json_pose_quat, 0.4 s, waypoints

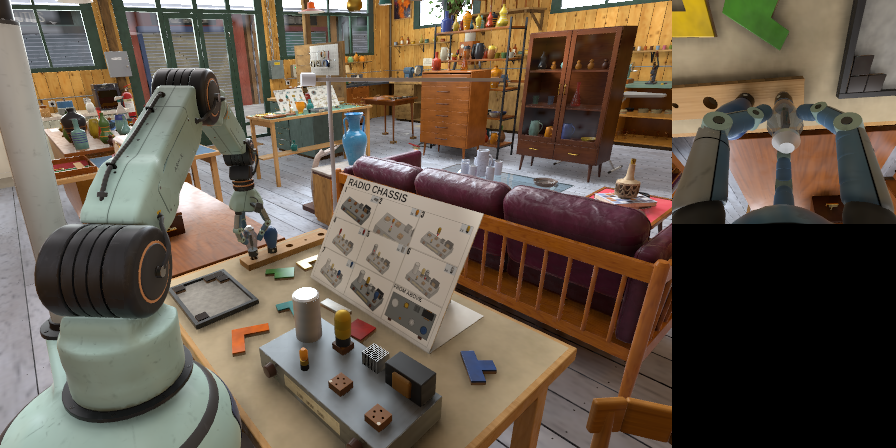R 404 476 90, -1 -1 -100, -83 56 0, 33, tips 0 -24 146, 21 13 146, -22 12 145. Base. Camera -53 -546 565, 56 74 -38, 78 -62 -5
{"arm": {"position": [0.404, 0.476, 0.090], "rotation": [0.005, 0.469, -0.883, 0.002], "gripper": 0.033, "thumb": [0.000, -0.024, 0.146], "index": [0.021, 0.013, 0.146], "middle": [-0.022, 0.012, 0.145]}, "base": [0.000, 0.000, 0.000]}

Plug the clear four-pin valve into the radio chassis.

{"arm": {"position": [0.404, 0.476, 0.130], "gripper": 0.019, "thumb": [0.000, -0.001, 0.134], "index": [-0.007, -0.004, 0.128], "middle": [0.006, -0.004, 0.128]}}
